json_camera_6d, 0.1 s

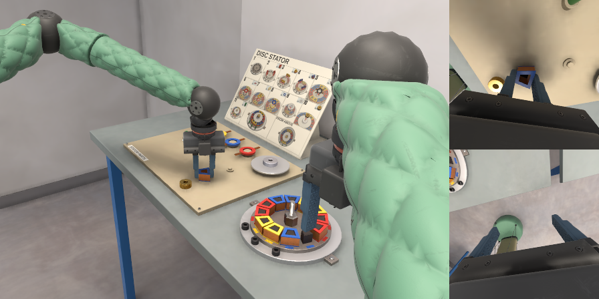R 146 117 481, -2 90 44, 57 37 -73, 110. L -58 66 1130, -2 90 44, 99 -3 11, 31. Camera 1437, 2 -90 -44
{"right": {"position": [0.146, 0.117, 0.481], "rotation": [0.821, -0.237, 0.520, 0.571, 0.367, -0.734], "gripper": 0.110}, "left": {"position": [-0.058, 0.066, 1.130], "rotation": [-0.110, -0.438, 0.892, 0.994, -0.034, 0.106], "gripper": 0.031}}

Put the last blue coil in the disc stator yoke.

{"right": {"position": [0.146, 0.117, 0.482], "rotation": [0.820, -0.237, 0.520, 0.572, 0.368, -0.733], "gripper": 0.110}, "left": {"position": [-0.058, 0.063, 1.128], "rotation": [-0.110, -0.439, 0.892, 0.994, -0.034, 0.106], "gripper": 0.021}}
